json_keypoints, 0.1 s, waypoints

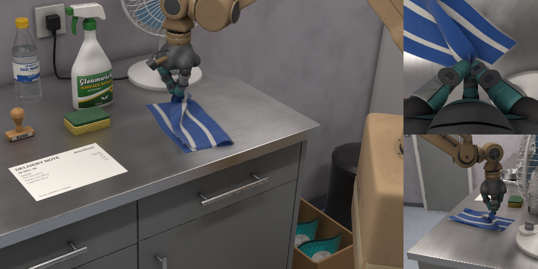R 629 -176 73, 0 0 -100, 55 -84 0, 1, tips 0 -12 120, 9 5 119, -10 6 120. Camera 353 1320 770, 12 -87 -48, -99 -16 3
{"arm": {"points": [629.3, -176.0, 193.0, 623.7, -166.7, 73.0, 635.3, -184.4, 72.9], "thumb": [0.0, -11.6, 120.0], "index": [8.8, 5.1, 119.5], "middle": [-9.7, 5.6, 120.0]}}

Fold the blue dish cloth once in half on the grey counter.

{"arm": {"points": [650.9, -174.3, 178.2, 645.2, -165.6, 58.3, 656.2, -182.3, 58.2], "thumb": [0.0, 1.3, 111.2], "index": [-1.5, -0.5, 111.9], "middle": [1.8, -1.1, 111.3]}}
